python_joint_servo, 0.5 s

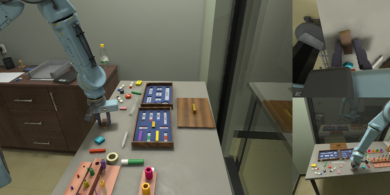R joints 8 50 6 116 -23 17 -45, 511 -25 18, 0 0 -100, 81 -58 0, 26. Torso joints 506. Camera 241 -637 486, 56 66 -50, 74 -67 -6
arm.servo_j([0.131, 0.876, 0.102, 2.021, -0.401, 0.302, -0.778])
arm.gripper.move(0.026)
torso.move(0.506)

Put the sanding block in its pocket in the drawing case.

arm.gripper.move(0.013)
